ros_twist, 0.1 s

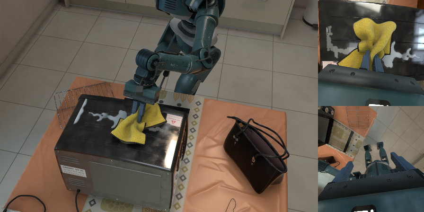R 351 1 1375, 0 0 -100, 0 -100 0, 110. L 588 549 1087, 35 24 -90, 56 -83 0, 10. Camera 980 1274 2041, -37 -56 -74, -84 54 2

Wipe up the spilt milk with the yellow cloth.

right_twist: {linear: {x: 0.000, y: 0.000, z: 0.000}, angular: {x: 0.00, y: 0.00, z: 0.00}}
right_gripper: {position: 0.110}
left_twist: {linear: {x: 0.085, y: -0.116, z: 0.004}, angular: {x: 0.02, y: -0.02, z: -0.08}}
left_gripper: {position: 0.005}
